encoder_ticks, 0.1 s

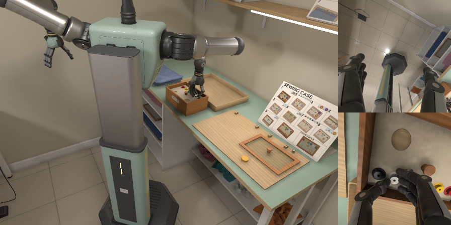R joints 80 46 -105 95 -68 -9 72, 509 -268 100, 0 1 -100, 40 92 1, 17, tips 0 -18 145, 23 12 146, 0 16 147, -23 13 146. L joints 43 138 -52 135 -67 24 -102, 198 527 370, 1 0 -100, 90 -43 1, 126, tips 0 76 145, 23 -74 147, 0 -74 147, -23 -74 147. Torso joints 858. Base. Camera -931 -437 917, 80 20 -56, 26 -97 2
2954,2567,859,3123,1273,1947,2862,17,0,-18,145,23,12,146,0,16,147,-23,13,146,2543,3618,1456,3589,1290,2322,892,126,0,76,145,23,-74,147,0,-74,147,-23,-74,147,858,0,0,2048

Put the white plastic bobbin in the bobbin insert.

2951,2566,858,3120,1276,1946,2860,2,0,-15,145,23,12,147,0,12,146,-23,13,146,2543,3618,1456,3589,1290,2322,892,126,0,76,145,23,-74,147,0,-74,147,-23,-74,147,858,0,0,2048
